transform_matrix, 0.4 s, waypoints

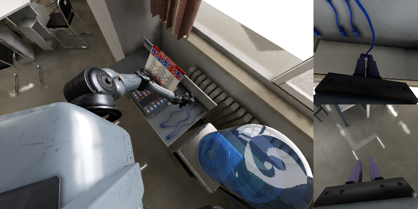R -278 33 820, -51 5 -86, -2 100 7, 24. L 596 362 883, 69 30 -66, -34 94 7, 10. Base. Head 74 69. Camera 175 54 1745, 10 35 -93, 96 -27 0
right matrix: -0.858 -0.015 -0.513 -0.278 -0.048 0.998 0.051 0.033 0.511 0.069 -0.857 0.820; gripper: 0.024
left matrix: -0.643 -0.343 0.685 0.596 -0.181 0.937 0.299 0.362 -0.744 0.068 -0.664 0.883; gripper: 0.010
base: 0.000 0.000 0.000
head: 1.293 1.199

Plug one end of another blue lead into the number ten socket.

left matrix: -0.737 0.100 0.668 0.563 0.285 0.942 0.174 0.352 -0.613 0.319 -0.723 0.977; gripper: 0.000
